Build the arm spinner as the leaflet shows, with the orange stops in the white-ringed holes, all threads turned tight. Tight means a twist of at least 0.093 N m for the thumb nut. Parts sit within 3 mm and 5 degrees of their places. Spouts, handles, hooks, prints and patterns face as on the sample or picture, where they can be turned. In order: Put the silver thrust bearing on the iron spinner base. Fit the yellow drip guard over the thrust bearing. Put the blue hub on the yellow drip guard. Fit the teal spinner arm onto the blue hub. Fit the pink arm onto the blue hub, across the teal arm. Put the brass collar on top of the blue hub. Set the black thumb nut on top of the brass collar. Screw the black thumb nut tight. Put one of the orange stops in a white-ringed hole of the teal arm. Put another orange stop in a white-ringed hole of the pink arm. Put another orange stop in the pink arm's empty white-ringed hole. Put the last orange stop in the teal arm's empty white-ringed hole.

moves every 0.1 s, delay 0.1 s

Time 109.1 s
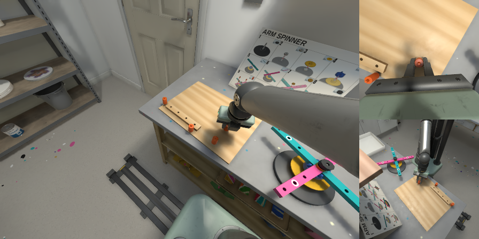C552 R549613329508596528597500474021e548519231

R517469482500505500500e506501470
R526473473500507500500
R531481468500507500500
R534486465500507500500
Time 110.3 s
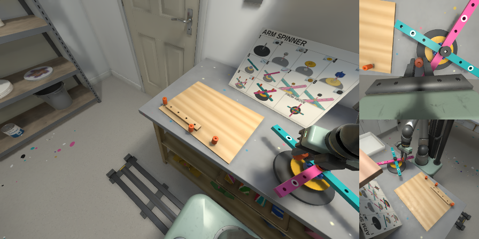C552 R589592288516595525585500447021e554529188

R535491464500507500500e507515475
R536492464500508500500e507516476
R536494464500508499500e515520475
R535500465499507499500e525526472
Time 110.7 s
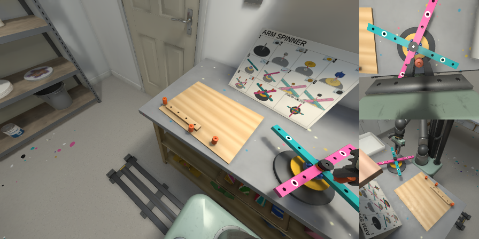C552 R605589271518596524578501437021e558536176

R532506467499507500500e522525476
R522512478500505500500e510516485
R511515489500503499500e507510491
R504510496e506506496
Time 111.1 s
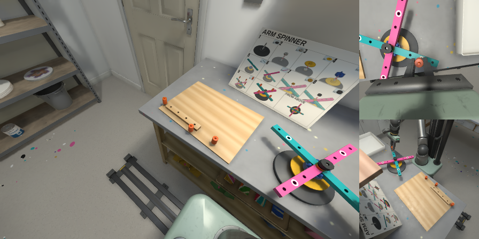C552 R616592259520596522572501431021e566546166

Re503502499
hold
hold
R500501501499500501500
R500502501498500502500
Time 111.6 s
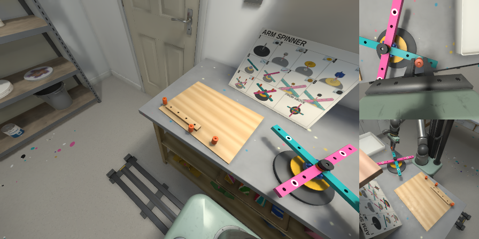C552 R617594259521595521572500430021e567547164

R501504502497500503500
R501504501497500503500
R501504501
R501504500
